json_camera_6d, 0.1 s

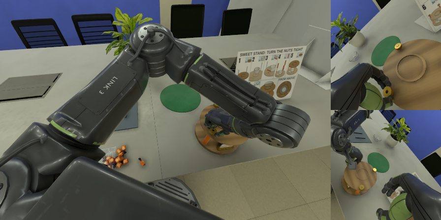R 436 -43 249, 1 66 75, -63 -58 51, 36, tips 15 21 125, 23 72 125, 6 73 125, -10 40 66, -22 39 60. L 187 75 422, -4 65 76, 28 74 -61, 19, tips 16 -28 124, 23 -61 125, 6 -64 125, -10 -43 56, -22 -42 51. Base. Head 20 50. Camera 510, 0 -64 -77
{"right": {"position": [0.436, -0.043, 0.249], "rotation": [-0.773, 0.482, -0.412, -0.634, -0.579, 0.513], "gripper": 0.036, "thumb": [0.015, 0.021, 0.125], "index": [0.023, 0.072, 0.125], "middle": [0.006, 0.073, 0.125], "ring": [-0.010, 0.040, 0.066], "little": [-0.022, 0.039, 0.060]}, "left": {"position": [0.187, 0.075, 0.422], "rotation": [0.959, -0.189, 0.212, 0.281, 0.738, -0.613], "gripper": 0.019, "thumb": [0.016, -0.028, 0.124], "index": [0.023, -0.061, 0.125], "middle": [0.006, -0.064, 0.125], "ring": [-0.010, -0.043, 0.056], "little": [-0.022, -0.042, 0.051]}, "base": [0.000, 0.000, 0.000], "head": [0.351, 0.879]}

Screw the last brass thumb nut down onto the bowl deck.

{"right": {"position": [0.436, -0.042, 0.249], "rotation": [-0.773, 0.483, -0.411, -0.634, -0.578, 0.514], "gripper": 0.036, "thumb": [0.015, 0.021, 0.125], "index": [0.023, 0.072, 0.125], "middle": [0.006, 0.073, 0.125], "ring": [-0.010, 0.040, 0.065], "little": [-0.021, 0.039, 0.060]}, "left": {"position": [0.187, 0.077, 0.424], "rotation": [0.959, -0.189, 0.212, 0.281, 0.738, -0.614], "gripper": 0.004, "thumb": [0.017, -0.041, 0.120], "index": [0.022, -0.056, 0.123], "middle": [0.006, -0.057, 0.123], "ring": [-0.010, -0.044, 0.055], "little": [-0.021, -0.041, 0.051]}, "base": [0.000, 0.000, 0.000], "head": [0.351, 0.879]}
